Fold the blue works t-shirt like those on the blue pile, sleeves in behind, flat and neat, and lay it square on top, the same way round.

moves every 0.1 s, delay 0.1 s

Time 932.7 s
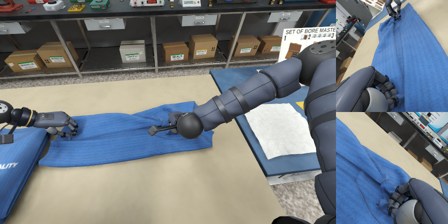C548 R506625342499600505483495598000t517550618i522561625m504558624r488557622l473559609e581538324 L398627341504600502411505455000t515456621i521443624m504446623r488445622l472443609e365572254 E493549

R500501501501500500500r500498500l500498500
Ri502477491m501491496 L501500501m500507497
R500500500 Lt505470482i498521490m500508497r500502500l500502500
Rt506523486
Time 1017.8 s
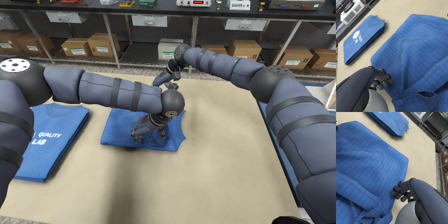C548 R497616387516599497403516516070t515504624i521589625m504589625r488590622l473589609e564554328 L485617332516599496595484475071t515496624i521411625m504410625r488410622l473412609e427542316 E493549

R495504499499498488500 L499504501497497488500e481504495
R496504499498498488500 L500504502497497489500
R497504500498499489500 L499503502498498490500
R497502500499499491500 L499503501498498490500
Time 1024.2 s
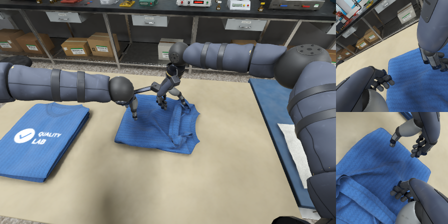C548 R507610366542591495410542511070t515504624i521589625m504589625r488590622l473589609e574541327 L465611360501600498523498403060t515491624i521416625m504415625r488415622l473413609e400534305 E493549

R499506489 L494509506502508501500
R498506490 L496513506501507500500
R499506491 L497515506501507500500
R499506492 L497514505501506500500
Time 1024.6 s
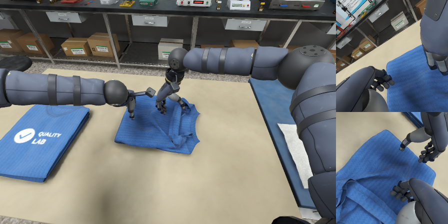C548 R506613361542591495410542511070t515504624i521589625m504589625r488590622l473589609e575542326 L463615363500600501511501401060t515491624i521416625m504415625r488415622l473413609e398537304 E493549

L498509503500504500500
R500501498
hold
hold
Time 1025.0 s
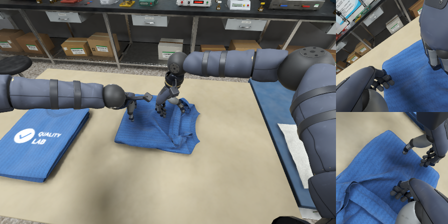C548 R506614359542591495410542511070t515504624i521589625m504589625r488590622l473589609e576542326 L462619364500600501504501400060t515491624i521416625m504415625r488415622l473413609e397539304 E493549

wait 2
R501500500 L500501500
R502501500 L500504500
R502503499e500498500 L501506500
R502504499 L501507500
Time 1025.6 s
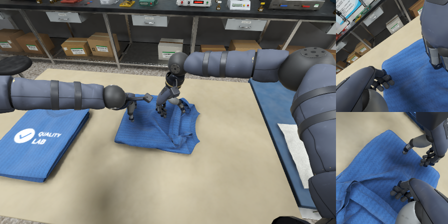C548 R506615359542591495410542511070t515504624i521589625m504589625r488590622l473589609e576542326 L462620364500600501504501400060t515491624i521416625m504415625r488415622l473413609e397540304 E493549

R502503499 L500508500e501502501
R503504499 L499509499e501503501
R503504499 L500508500e501503501
R503503499 L500508500
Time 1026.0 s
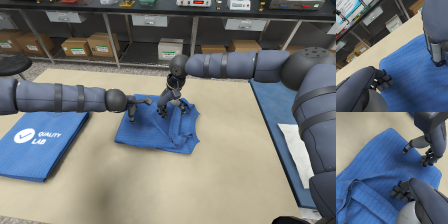C548 R507617359542591495410542511070t515504624i521589625m504589625r488590622l473589609e577542326 L462624364500600501504501400060t515491624i521416625m504415625r488415622l473413609e398541305 E493549

R502502499 L500507500
R501502499 L500505499
hold
R501500500 L500501500
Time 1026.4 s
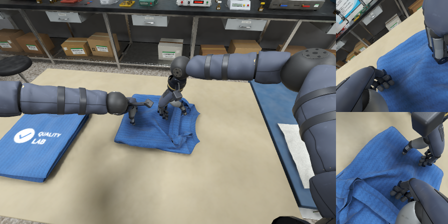C548 R508618358542591495410542511070t515504624i521589625m504589625r488590622l473589609e578543326 L462626364500600501504501400060t515491624i521416625m504415625r488415622l473413609e398543305 E493549

hold
hold
R499501500
L500501500
R500502500 L500502500
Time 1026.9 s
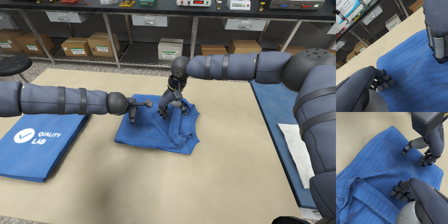C548 R508618358542591495410542511070t515504624i521589625m504589625r488590622l473589609e578543326 L462626364500600501504501400060t515491624i521416625m504415625r488415622l473413609e398543305 E493549

R500502500 L500502500
L498502500
R500501500 L495501500i500499500
L492501500t500499501
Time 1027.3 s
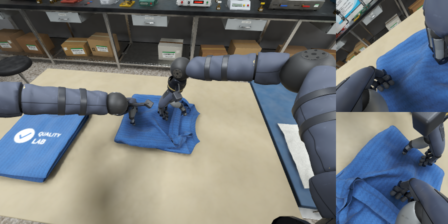C548 R508618358542591495410542511070t515504624i521589625m504589625r488590622l473589609e577543326 L462627365500600502504502400060t515491624i521416625m504416625r488415622l473413609e398543305 E493549

L491501501
L491501501
L491501501i500500501
L491501501t499500500i500501501r500503500l500502500
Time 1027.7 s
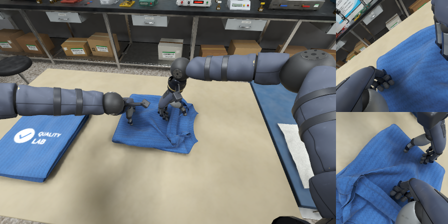C548 R508619358542591495410542511070t515504624i521589625m504589625r488590622l473589609e577543326 L458627365500600501504501400060t515491625i521416625m504416625r488415622l473413609e396543304 E493549

L490501501t500495499i500504500m500502500r500506500l500506500
L490501501t500488499i500508500m500504500
L490501501t501481497i499511498m500506499r500504500
L490501501t500487498i499509499m500506499r500505500l500505500e495497496
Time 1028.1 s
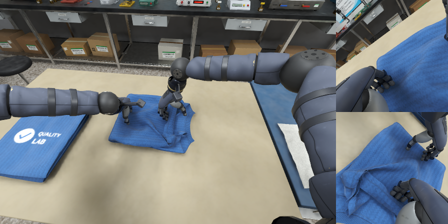C548 R508619358542591495410542511070t515504624i521589625m504589625r488590622l473589609e577543326 L455627365500600501504501400054t516487624i521419626m504417625r488420622l473418609e393543302 E493549

L491501501t500494499i500507499m500506500r500508500l500507500e495497496
L492500501t499501500m500505500r500509500l500508500e495499496
L492500501t499502501m500504501r500507500l500506500e495499496
R500500500 L493500501t499503501r500504500l500504500e496500497
